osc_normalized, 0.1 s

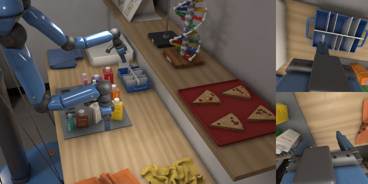R 439 -299 152, 0 0 -100, 0 -100 0, 94. L 682 319 145, 29 2 -96, 8 -100 0, 2. Base. Camera 282 -1353 1133, 24 77 -59, 96 -27 4

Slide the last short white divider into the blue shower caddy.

[0.000, 0.000, 0.000, 0.000, 0.000, 0.000, -1.00, 0.013, 0.003, -0.001, 0.000, 0.000, 0.000, 1.00, 0.000, 0.000, 0.000]
